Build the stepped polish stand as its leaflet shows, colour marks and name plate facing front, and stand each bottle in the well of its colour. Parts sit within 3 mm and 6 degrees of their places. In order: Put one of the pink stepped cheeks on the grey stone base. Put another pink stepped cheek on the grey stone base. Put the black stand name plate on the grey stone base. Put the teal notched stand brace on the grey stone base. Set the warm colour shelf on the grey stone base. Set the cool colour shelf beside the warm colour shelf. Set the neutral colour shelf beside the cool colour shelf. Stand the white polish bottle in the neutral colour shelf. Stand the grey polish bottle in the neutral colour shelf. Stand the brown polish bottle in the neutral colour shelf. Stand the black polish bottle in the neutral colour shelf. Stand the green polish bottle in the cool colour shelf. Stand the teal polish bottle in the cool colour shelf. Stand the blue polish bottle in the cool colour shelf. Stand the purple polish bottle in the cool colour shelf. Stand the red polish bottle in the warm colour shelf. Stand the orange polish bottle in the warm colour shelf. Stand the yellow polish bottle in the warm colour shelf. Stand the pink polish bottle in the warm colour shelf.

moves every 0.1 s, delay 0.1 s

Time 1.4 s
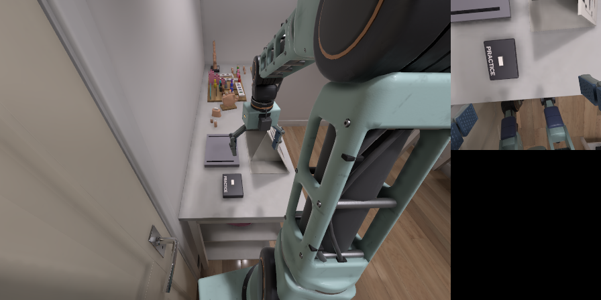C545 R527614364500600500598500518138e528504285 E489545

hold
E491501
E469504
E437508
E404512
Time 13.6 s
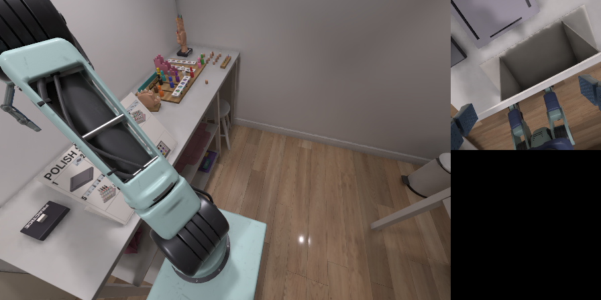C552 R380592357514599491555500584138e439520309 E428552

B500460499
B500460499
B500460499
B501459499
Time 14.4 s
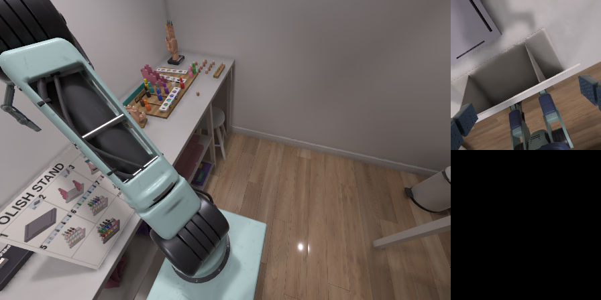C552 R380592357514598491555500584138e439520309 E428552

B500459499
B500459499
B501460499
B501459499
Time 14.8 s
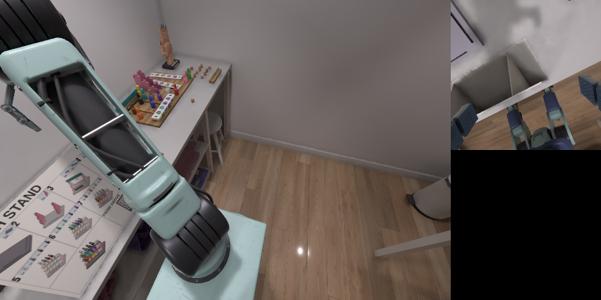C552 R380592357514598491555500584138e439520309 E428552

B500459499
B500460499
B500461500
B500461500
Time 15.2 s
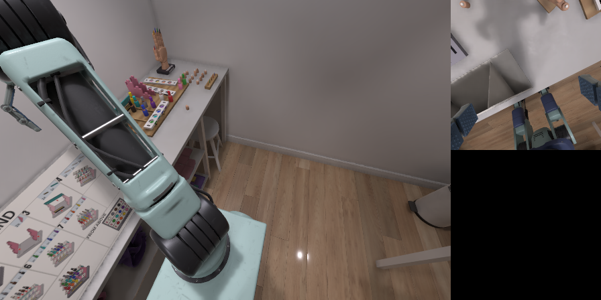C552 R380592357514599491555500584138e439520309 E428552

B500461499
B500462499
B501463499
B501463499
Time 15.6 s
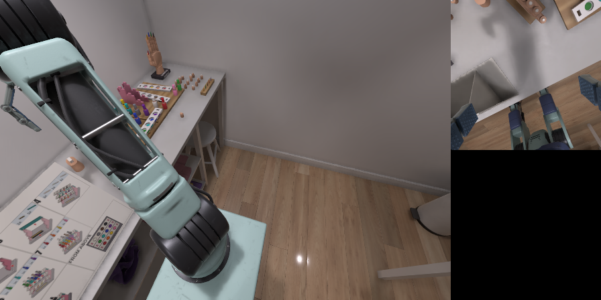C552 R380592357514599491555500584138e439520309 E428552

B500464499
B500465499
B500466499
B500466500
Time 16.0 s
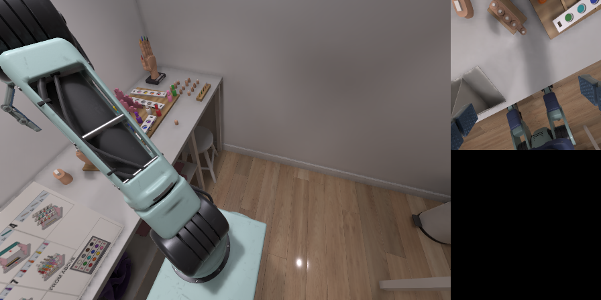C552 R380592357514598491555500584138e439520309 E428552

B500468500
B500469499
B501470499
B501470499
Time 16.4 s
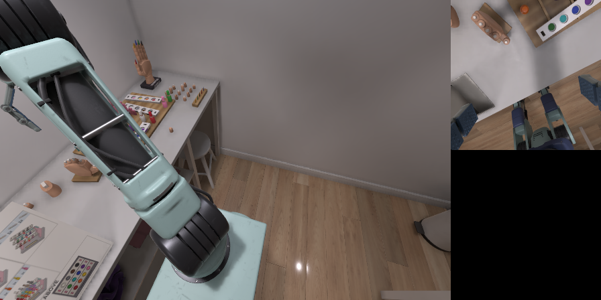C552 R380592357514599491555500584138e439520309 E428552

B500471499
B500473500
B500474500
B500475499
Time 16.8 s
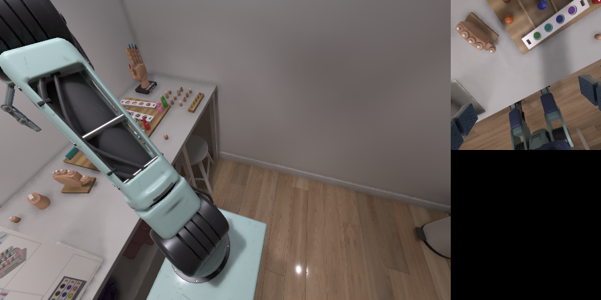C552 R380592357514598490555500584138e439520309 E428552

B500476499
B500478500
B500479500
B500480499
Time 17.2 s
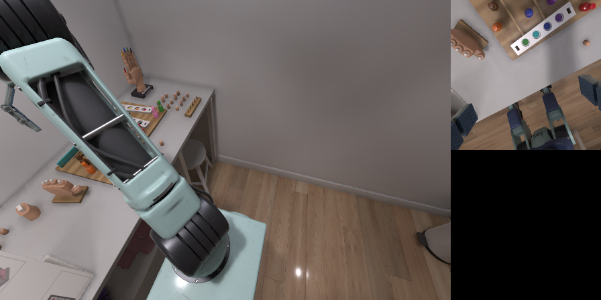C552 R380592357514599491555500584138e439520309 E428552

B500481499
B500483500
B501485500
B501486500
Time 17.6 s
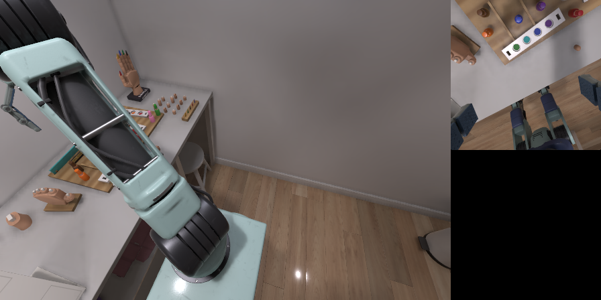C552 R380592357514598490555500584138e439520309 E428552

B500487500
B500489500
B500490500
B500491500
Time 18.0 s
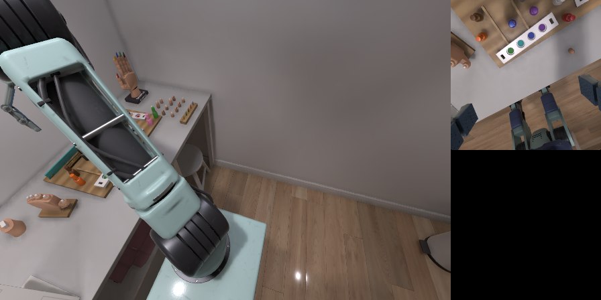C552 R380592357514598490555500584138e439520309 E428552

B500493499
B500495499
B500496500
hold
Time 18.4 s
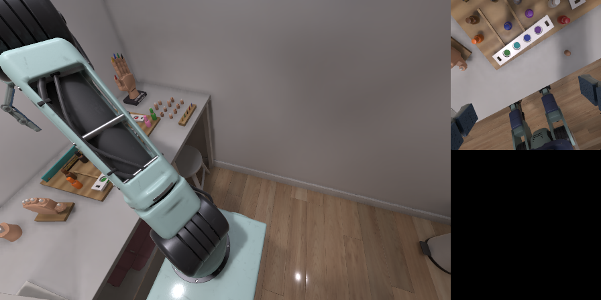C552 R380592357514599491555500584138e439520309 E428552

hold
hold
hold
hold
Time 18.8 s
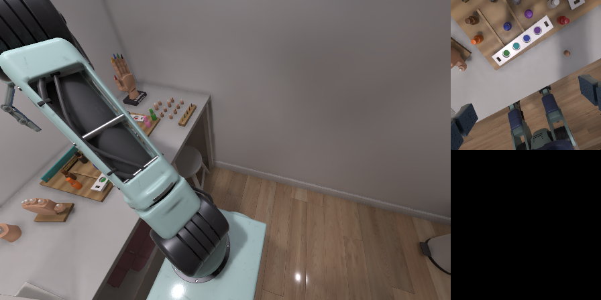C552 R380592357514599491555500584138e439520309 E428552

E503499
E518497
E545492
E578487
E609482
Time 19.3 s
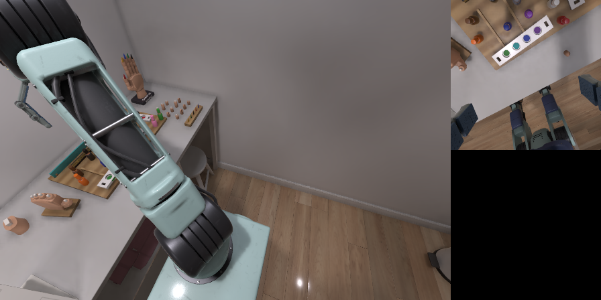C552 R389592365514599490561500580138e444520313 E432551

E633478
E646476
E649475
E639477
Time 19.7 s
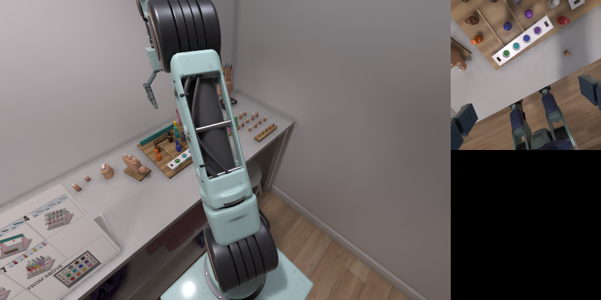C547 R470594401507599484592500539138e492522328 E462546

E618480
E588486
E552491
hold
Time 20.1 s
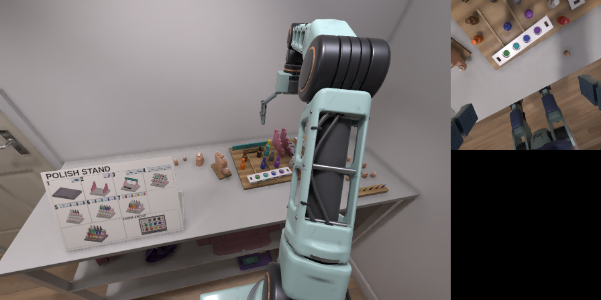C541 R562595390498599483599500486138e544523316 E493541

hold
hold
hold
hold
hold
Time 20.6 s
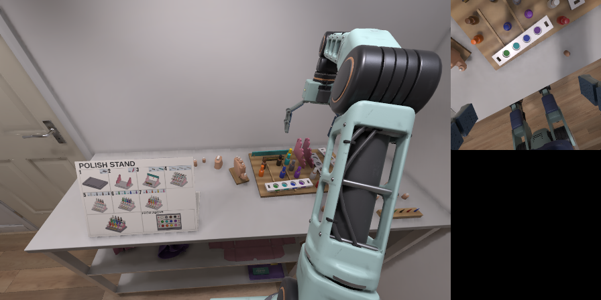C540 R576596384496599483597500477138e551524312 E498540

R504505507501499500500
R509510515503498500460
R515517524505497499460
R520522530508495498460
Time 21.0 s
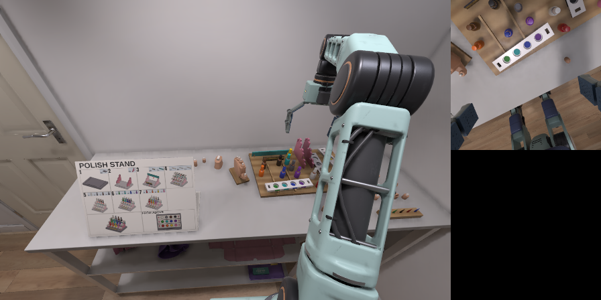C540 R579599388497599486598500479134e552526314 E498540

R522525534510494498460
R524526537511493499460
R523525537511493499460
R523526537511493499460
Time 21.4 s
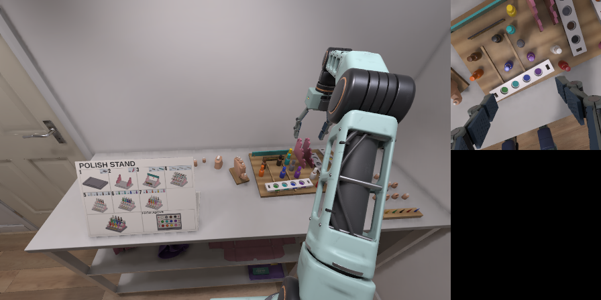C540 R589610403500600499599500489080e557534320 E498540

R523525537511493499460
R523526537512493499464
R523528536512494499500
R521530533511494500500
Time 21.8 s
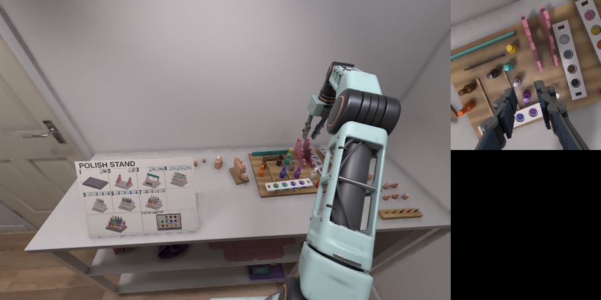C540 R599621418500599515600500499023e564545326 E498540

R518533529510494500500
R514534522509495500500
R507528513
R503519505
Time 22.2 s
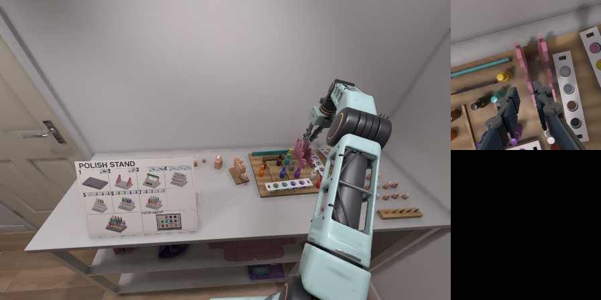C540 R605635429498596526600500507022e570557330 E498540

R500510502
R500503501501500500500
hold
hold
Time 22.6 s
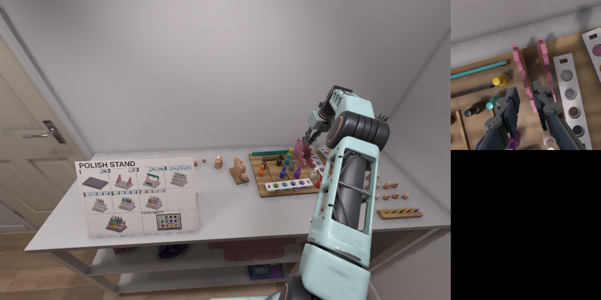C540 R606639430498596528600499507022e571559331 E498540

R499507500
R498515500
R499524500
R500528500500499499500
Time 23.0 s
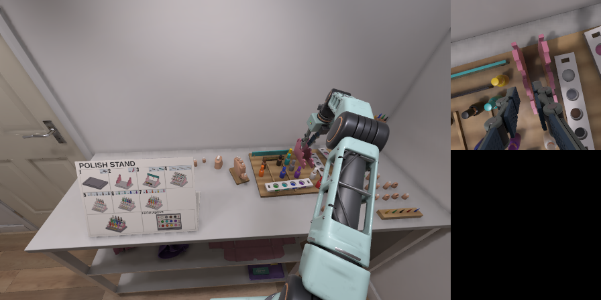C540 R606643430498596528600500507022e571560331 E498540

R500529500
R500528500500500500500
R500522500
R500515500500500500477
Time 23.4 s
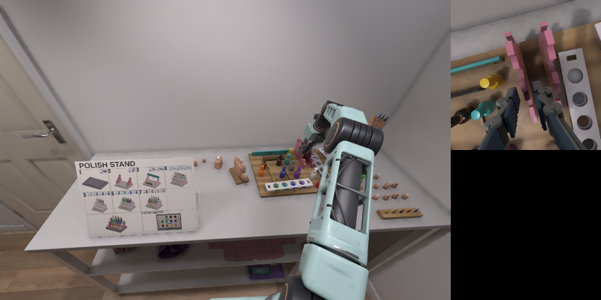C540 R606656430499596527600499508022e572564333 E498540

R500507500
R500503500
R500501500
hold
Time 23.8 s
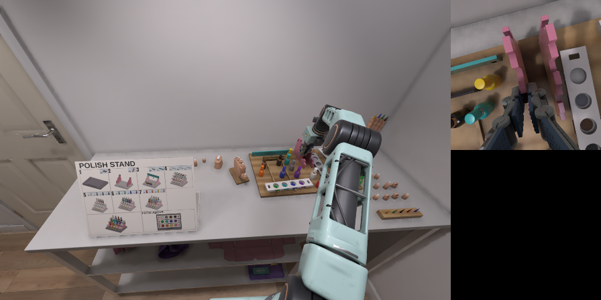C540 R606658430499596528600499508007e573566333 E498540

hold
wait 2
R500494500
R500485500
R500472500
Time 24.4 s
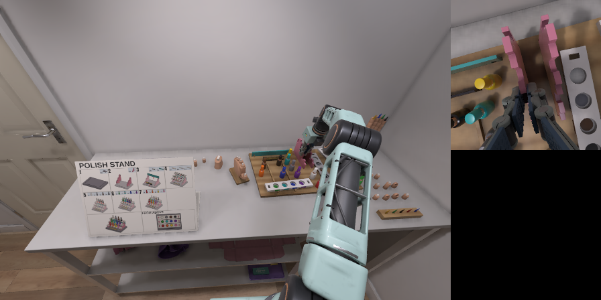C540 R606658430499596527600499508007e572566333 E498540

R498465500
R491462499
R481463499
R467468497
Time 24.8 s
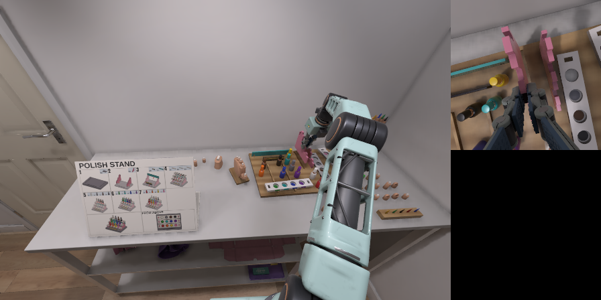C540 R604644430499596528600499508007e570559331 E498540

R456475495
R450480495
R448483495
R448485495499501500500
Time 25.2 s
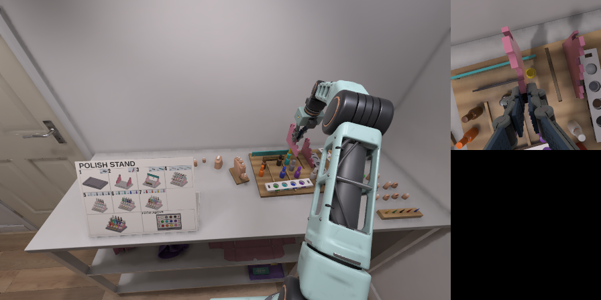C540 R587632428499596528600499508007e561544327 E498540

R448486494
R448486494
R448486494500500501500
R448486495
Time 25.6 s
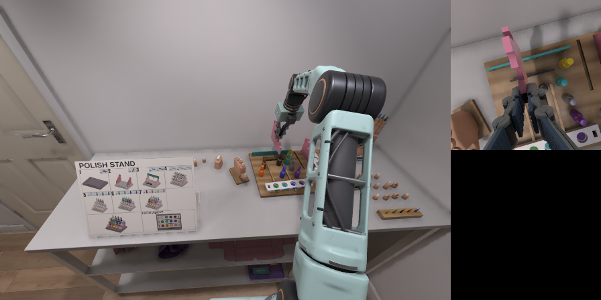C540 R564626426500596528600498507007e549534324 E498540

R447487495
R447489494
R448490494500501500500
R447491495
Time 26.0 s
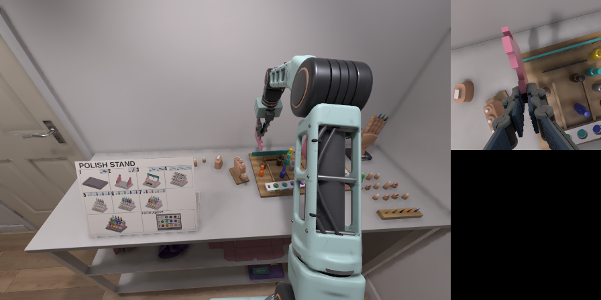C540 R541621424499596528600499506007e539529320 E498540

R446492495
R447494495
R447494494500500501500
R447496494
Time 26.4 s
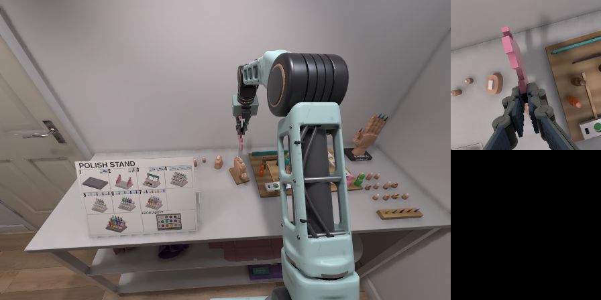C540 R517617422499596528600499505007e528527319 E498540

R446497494
R446498495
R446498495500501500500
R446499494
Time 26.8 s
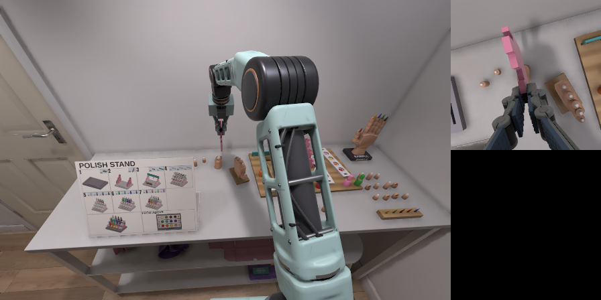C540 R494616420499596528600500505007e518528318 E498540

R446500494
R447500495500500501500
R447502495
R447505495500501501500
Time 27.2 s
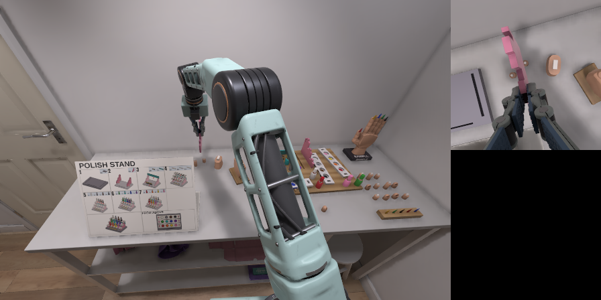C540 R470615418499596528600499504007e506533320 E498540

R447507495
R449513495
R452521495
R461530496
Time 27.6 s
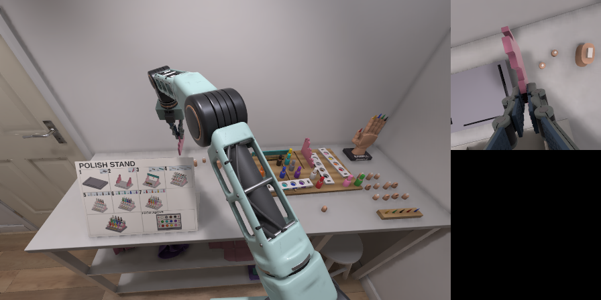C540 R447619416499596527600500503007e493544323 E498540

R471534497
R484529499
R493521500
R498511500
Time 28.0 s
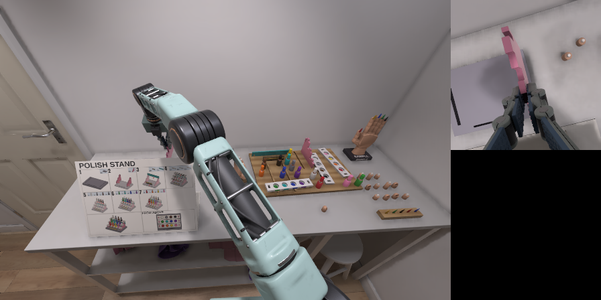C540 R434632415499596528600500503007e485555324 E498540

hold
hold
R501499500500501500500
hold
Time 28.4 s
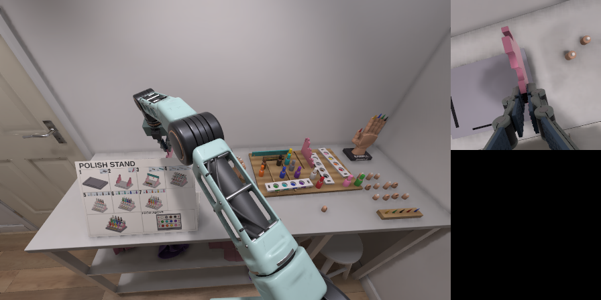C540 R433635415499596528600500504007e484556325 E498540

hold
hold
B501504500
B503510501
B504517501
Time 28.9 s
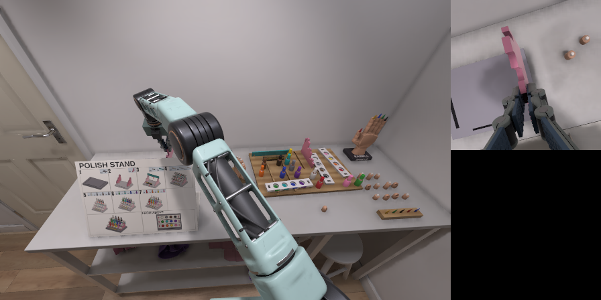C540 R433635415499596528600500503007e484556325 E498540

B506522502
B507527502
B509531502
B509534502
